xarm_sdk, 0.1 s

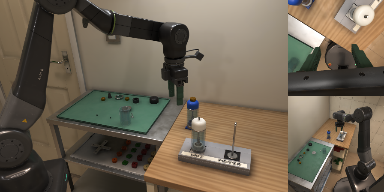R 599 108 217, 0 0 -100, 9 -100 0, 64. Base. Camera 364 -651 603, 14 89 -43, 98 -19 -7
arm.set_servo_cartesian([598.5, 108.2, 216.9, 179.9, -0.2, 5.0])
arm.set_gripper_position(498)
base.move(0.0, 0.0, 0.0)

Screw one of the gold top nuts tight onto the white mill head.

arm.set_servo_cartesian([566.2, 149.2, 223.2, 179.9, -0.1, 10.0])
base.move(-0.1, -0.1, 0.0)
